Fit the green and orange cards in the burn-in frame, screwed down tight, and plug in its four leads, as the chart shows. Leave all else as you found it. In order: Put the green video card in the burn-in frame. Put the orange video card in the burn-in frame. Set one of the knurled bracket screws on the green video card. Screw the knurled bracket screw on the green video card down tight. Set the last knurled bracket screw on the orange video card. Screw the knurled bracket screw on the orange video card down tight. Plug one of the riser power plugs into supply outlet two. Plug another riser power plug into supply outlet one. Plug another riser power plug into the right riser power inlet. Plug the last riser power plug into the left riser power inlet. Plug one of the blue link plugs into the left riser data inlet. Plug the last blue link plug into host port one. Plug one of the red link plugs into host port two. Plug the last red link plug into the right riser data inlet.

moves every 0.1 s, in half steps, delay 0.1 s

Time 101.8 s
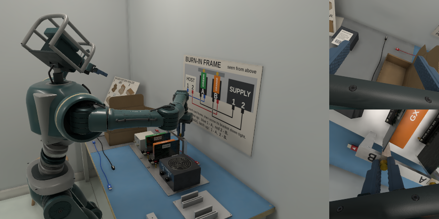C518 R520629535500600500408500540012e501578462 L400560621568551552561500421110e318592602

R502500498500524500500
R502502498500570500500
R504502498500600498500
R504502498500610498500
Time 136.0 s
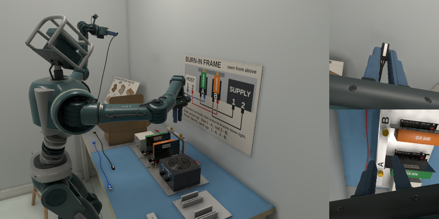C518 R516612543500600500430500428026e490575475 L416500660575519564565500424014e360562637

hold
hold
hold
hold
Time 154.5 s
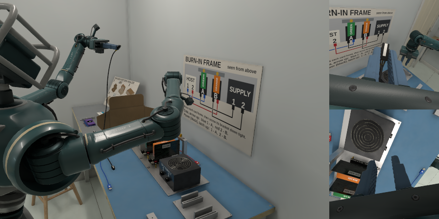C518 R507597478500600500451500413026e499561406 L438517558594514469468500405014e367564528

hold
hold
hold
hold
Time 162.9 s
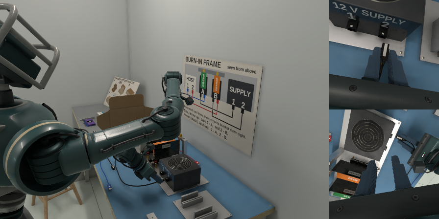C518 R507597478500600500451500413026e499561406 L493655471558576529544500410014e397616493

hold
L500500502
L503508510502500502500e505490506
L508516517504500502500e509480511
L510512515e509478511
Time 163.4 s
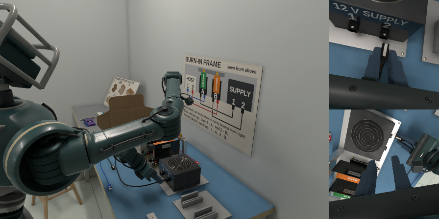C518 R507597478500600500451500413026e499561406 L494656473558576530544502410014e398614494

L509504507e509482507
L509500505e510482503
L511500505e510482503
L513500505e512484501
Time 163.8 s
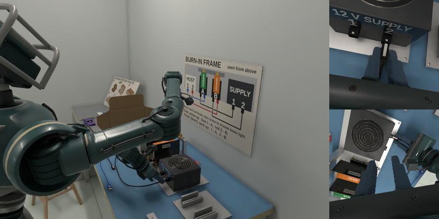C518 R506596478500600500451500413026e499561406 L496657474558576530545502410014e400610495

L515500506e512486499
Le508490497
hold
hold
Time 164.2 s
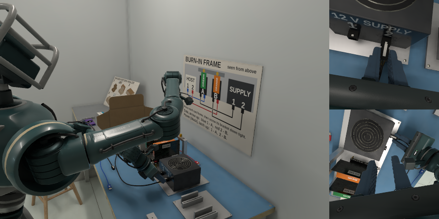C518 R506596478500600500451500413026e499561406 L496657475557577530545502411014e401608495

hold
L515502506
L519502508e510488499
L523502510e514482498
L525502511e514484496
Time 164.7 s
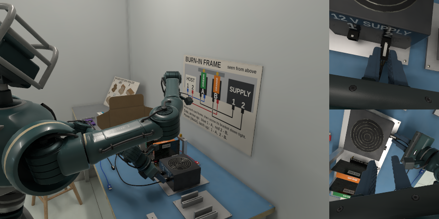C518 R506596478500600500451500413026e499561406 L497656475556577530545502411014e403605496

L525502509
L517502506
L506502501
L496502496
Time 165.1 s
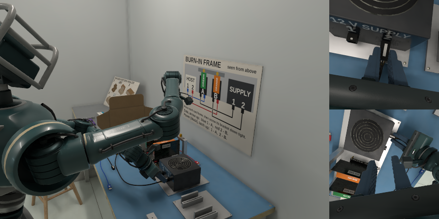C518 R506596478500600500451500413026e499561406 L498657475557577530545502411014e403604496

L493502495
L493502495
hold
hold
L493502495500500502510
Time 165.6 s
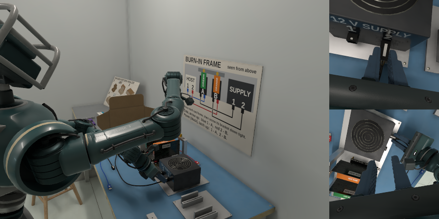C518 R507597478500600500451500413026e499561406 L498657475558575531545502410014e402605497

L493502495500500502504
L493498495
L492490497
L485480494
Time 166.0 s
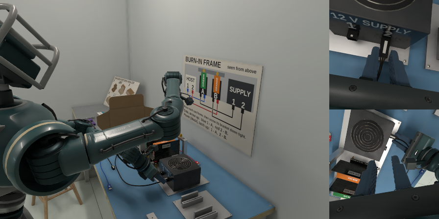C518 R507597478500600500451500413026e499561406 L496656475558575531545502411018e402605497

L467464490500504500500
L451452491500510500500
L447464508500520500500
L450488526500532500518
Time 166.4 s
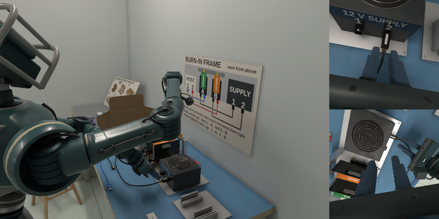C518 R507597478500600500451500413026e499561406 L489648473560575527540502408018e396602505

L454502535500536502500
L456502535500536500500
L458502535500538500500e429474554
L456504535498538500500e431468548
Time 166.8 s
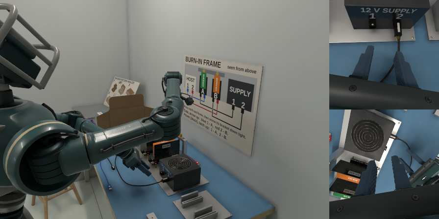C518 R507597478500600500451500413026e499561406 L477648481565576508510502401036e381599518

L456504537498536500500
L454506535500536502500
L453506533500538502500
L454504535500538500500
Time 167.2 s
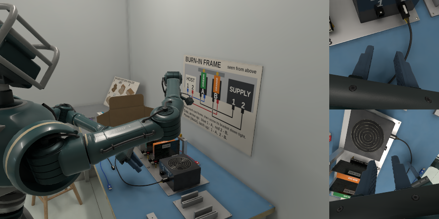C518 R507597478500600500451500413026e499561406 L468649488564576492486502401036e366592526

L454504537500538500500
L454504535500538502500
L454504535498538500500
L452504535498538500500
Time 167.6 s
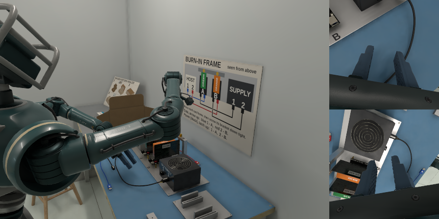C518 R507597478500600500451500413026e499561406 L458650496559577475460501409036e356586529

L452502535500538500500
L452502535500538500500
L452504535500538500500
L452504535500538500500
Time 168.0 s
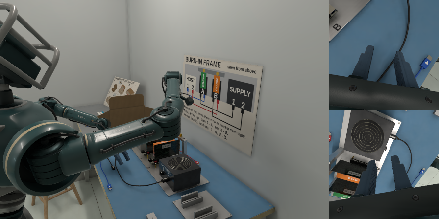C518 R507597478500600500451500413026e499561406 L447650504550577459436501423036e348588529

L452502535500538498500
L450504538500538500500
L452512537500536500500
L458522535500534500500
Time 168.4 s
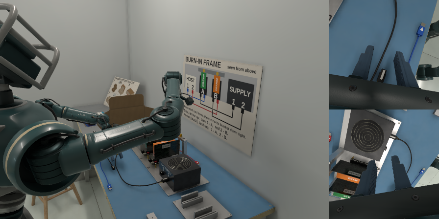C518 R507597478500600500451500413026e499561406 L436651512537576447417500444036e345590529

L472532523500522500500
L489532509500510500500
L496522502
hold
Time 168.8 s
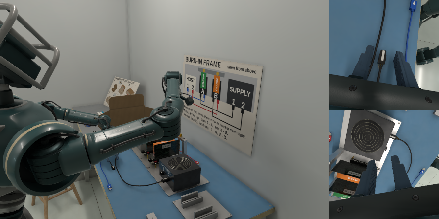C518 R507597478500600500451500413026e499561406 L431657516529576442410500456036e347593528

L500500500
hold
L502502496500500500478
L506510477500498500500e504496502
L508520459e502502500
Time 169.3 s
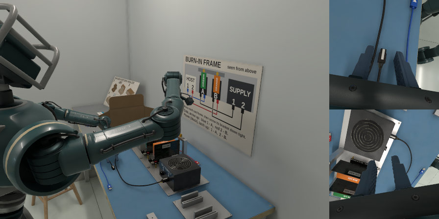C518 R507597478500600500451500413026e499561406 L431659514529576442411500455024e347593528

L509524453500498500500
L509526453500498500500
L507526471
L503524490500500500515
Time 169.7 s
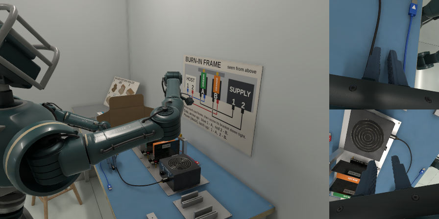C518 R507597478500600500451500413026e499561406 L433663505529577443411500454014e348595527

L506514503
L509504507
L507500513
L504500522
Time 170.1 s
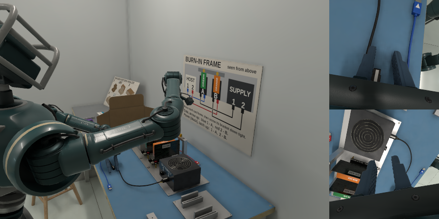C518 R507597478500600500451500413026e499561406 L434666506529576443411500455029e350597527

L495500529
L487500530
L483502530
L485500528
